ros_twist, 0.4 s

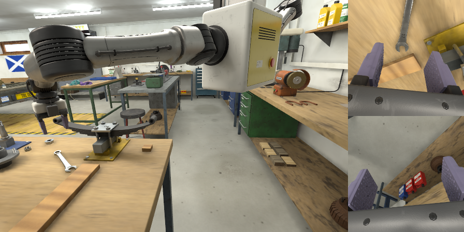R 275 -415 336, 0 0 -100, 0 -100 0, 94. L 426 611 154, 2 0 -100, 2 -100 0, 60. Base. Camera -347 710 383, 70 -65 -30, -69 -72 -4

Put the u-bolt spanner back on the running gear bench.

right_twist: {linear: {x: 0.000, y: 0.000, z: 0.000}, angular: {x: 0.00, y: 0.00, z: 0.00}}
right_gripper: {position: 0.094}
left_twist: {linear: {x: -0.001, y: 0.000, z: 0.139}, angular: {x: 0.00, y: 0.00, z: 0.00}}
left_gripper: {position: 0.060}
cmd_vel: {linear: {x: 0.000, y: 0.000}, angular: {z: 0.000}}
